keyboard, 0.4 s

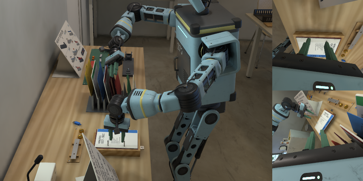R -88 866 1647, -1 47 -88, -67 65 36, 18. L -51 1010 1273, 0 99 15, -98 -3 19, 45. Base. Camera 1916, 2 51 86, 100 -4 0

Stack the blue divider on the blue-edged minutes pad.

R> a41 r19 w84 i6 q12 j9
